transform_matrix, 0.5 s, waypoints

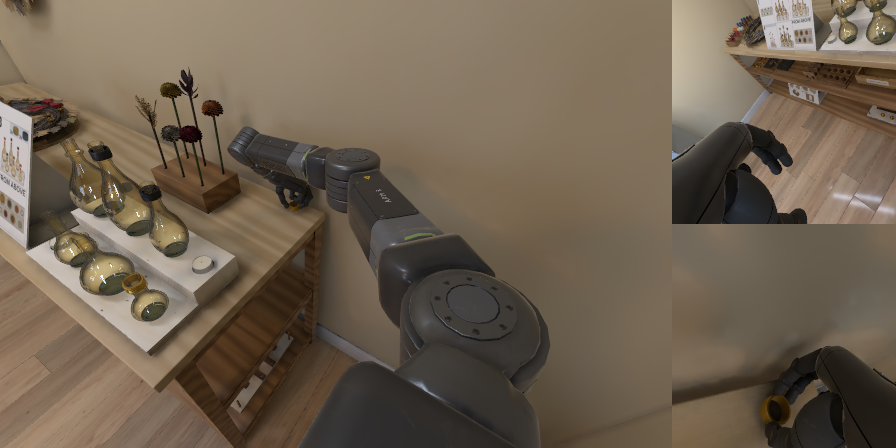R 506 -569 819, 0 0 -100, -67 -74 0, 26, tips 15 28 124, 23 69 125, 6 68 125, -10 43 56, -22 41 51. L 422 361 1078, 0 0 -100, -92 38 0, 44, tips 15 -17 124, 24 -77 125, 6 -76 125, -10 -40 66, -21 -39 59. Base. Head -57 40. Camera 83 -72 1335, 36 -65 -67, -84 -54 8
right matrix: 0.744 -0.668 0.000 0.506 -0.668 -0.744 0.001 -0.569 -0.001 -0.001 -1.000 0.819; gripper: 0.026; thumb: 0.015 0.028 0.124; index: 0.023 0.069 0.125; middle: 0.006 0.068 0.125; ring: -0.010 0.043 0.056; little: -0.022 0.041 0.051
left matrix: -0.383 -0.924 0.002 0.422 -0.924 0.383 -0.005 0.361 0.004 -0.003 -1.000 1.078; gripper: 0.044; thumb: 0.015 -0.017 0.124; index: 0.024 -0.077 0.125; middle: 0.006 -0.076 0.125; ring: -0.010 -0.040 0.066; little: -0.021 -0.039 0.059
base: 0.000 0.000 0.000
head: -1.000 0.690

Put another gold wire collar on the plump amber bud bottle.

right matrix: 0.851 -0.526 -0.001 0.518 -0.526 -0.851 0.002 -0.528 -0.002 -0.002 -1.000 0.899; gripper: 0.010; thumb: 0.016 0.041 0.120; index: 0.023 0.060 0.123; middle: 0.006 0.060 0.123; ring: -0.011 0.042 0.057; little: -0.021 0.042 0.051
left matrix: -0.383 -0.924 0.001 0.422 -0.924 0.383 -0.006 0.360 0.005 -0.004 -1.000 1.078; ring: -0.010 -0.040 0.065
